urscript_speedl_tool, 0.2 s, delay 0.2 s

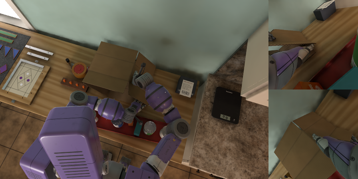R -56 1001 460, -86 35 38, 44 88 18, 29, tips 56 104 75, 26 141 100, 6 155 100, -14 143 99. L 18 1219 275, -6 99 -11, -41 -12 -91, 31, tips 56 -104 74, 26 -144 97, 5 -156 99, -17 -145 97. Base. Camera 1219, 1 94 34, 100 -1 0

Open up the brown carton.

speedl(in_tool([0.000, 0.000, 0.000, 0.00, 0.00, 0.00]), a=5) # right
rq_move(218) # right
set_thumb([0.000, 0.000, 0.000]) # right
set_index([0.000, 0.000, 0.000]) # right
set_middle([-0.003, -0.007, 0.005]) # right
set_ring([-0.009, 0.009, -0.010]) # right
speedl(in_tool([0.000, 0.000, 0.000, 0.00, 0.00, 0.00]), a=5) # left
rq_move(212) # left
set_thumb([0.000, 0.000, 0.000]) # left
set_index([0.000, 0.000, 0.000]) # left
set_middle([0.000, 0.000, 0.000]) # left
set_ring([0.000, 0.000, 0.000]) # left
set_base([0.000, 0.000, 0.00])
